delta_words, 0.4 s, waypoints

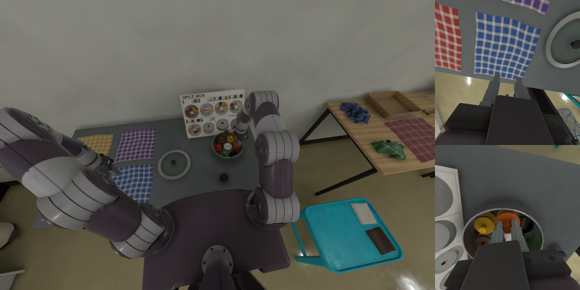R 135 785 516, -1 100 1, 49 1 -87, 18. L -505 665 253, 0 100 -1, 99 0 17, 33. Base. Head -10 58. Camera 1674, 0 85 53, 100 0 0

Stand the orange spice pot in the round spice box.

R right 1 down 28 tipaway 0 close 7 L right 0
